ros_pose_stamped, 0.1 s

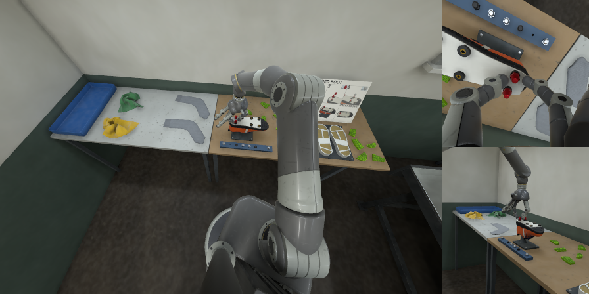R 607 387 188, 0 0 -100, -67 74 0, 24, tips 0 -25 176, 30 127 155, 0 22 178, -30 126 155. Camera 0 187 933, 44 23 -87, 45 -89 0
pose: {position: {x: 0.6072, y: 0.3866, z: 0.1878}, orientation: {x: -0.359, y: 0.933, z: 0.000, w: 0.002}}
gripper: {position: 0.0238}
thumb: {thumb_x: 0.0000, thumb_y: -0.0246, thumb_z: 0.1758}
index: {index_x: 0.0303, index_y: 0.1268, index_z: 0.1550}
middle: {middle_x: 0.0000, middle_y: 0.0225, middle_z: 0.1781}
ring: {ring_x: -0.0303, ring_y: 0.1265, ring_z: 0.1550}

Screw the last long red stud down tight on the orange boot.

pose: {position: {x: 0.6064, y: 0.3864, z: 0.1846}, orientation: {x: -0.556, y: 0.831, z: 0.000, w: 0.002}}
gripper: {position: 0.0233}
thumb: {thumb_x: 0.0000, thumb_y: -0.0250, thumb_z: 0.1755}
middle: {middle_x: 0.0000, middle_y: 0.0221, middle_z: 0.1773}
ring: {ring_x: -0.0303, ring_y: 0.1265, ring_z: 0.1549}
